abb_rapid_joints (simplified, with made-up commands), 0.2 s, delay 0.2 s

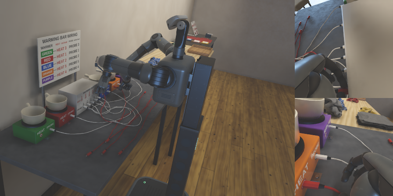R joints 90 67 -120 101 -117 73 -1, 510 -350 29, 42 -4 -91, -29 -95 -9, 9, tips 17 28 108, 26 64 109, 6 44 75, -13 40 66. L joints 92 12 -93 53 -92 91 -5, 570 -65 91, 32 -19 -93, 32 -90 29, 0, tips 13 -36 107, 25 -55 110, 6 -45 63, -14 -43 56. Torso joints 699. Base. Camera -208 1378 827, 25 -88 -41, -93 -33 13
T_ROB_R: MoveAbsJ [90.0,66.9,-119.6,101.5,-117.3,73.5,-1.0], v10, fine, tool0;
T_ROB_R: g_MoveTo 9.2;
T_ROB_R: Set_thumb [16.9,28.3,107.6];
T_ROB_R: Set_index [25.5,64.2,108.9];
T_ROB_R: Set_middle [5.6,43.8,74.5];
T_ROB_R: Set_ring [-13.1,40.1,66.3];
T_ROB_L: MoveAbsJ [91.8,11.5,-93.4,52.7,-92.4,91.4,-5.5], v10, fine, tool0;
T_ROB_L: g_MoveTo 0.0;
T_ROB_L: Set_thumb [12.6,-35.6,106.6];
T_ROB_L: Set_index [24.6,-54.6,109.5];
T_ROB_L: Set_middle [5.6,-45.4,62.7];
T_ROB_L: Set_ring [-13.6,-42.7,56.2];
Set_torso [699.2];
Set_base [0.0,0.0,0.0];

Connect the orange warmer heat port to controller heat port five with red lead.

T_ROB_R: MoveAbsJ [90.0,66.9,-119.6,101.4,-117.2,73.5,-1.0], v10, fine, tool0;
T_ROB_R: g_MoveTo 9.1;
T_ROB_R: Set_thumb [16.1,28.2,107.7];
T_ROB_R: Set_index [25.2,63.8,108.8];
T_ROB_R: Set_middle [5.6,43.9,74.2];
T_ROB_R: Set_ring [-13.3,40.1,66.4];
T_ROB_L: MoveAbsJ [91.7,11.4,-93.5,52.2,-92.5,91.3,-6.0], v20, fine, tool0;
T_ROB_L: g_MoveTo 2.7;
T_ROB_L: Set_thumb [13.4,-32.7,106.6];
T_ROB_L: Set_index [24.6,-57.0,109.4];
T_ROB_L: Set_middle [5.6,-45.4,62.8];
Set_base [-0.1,0.0,0.0];
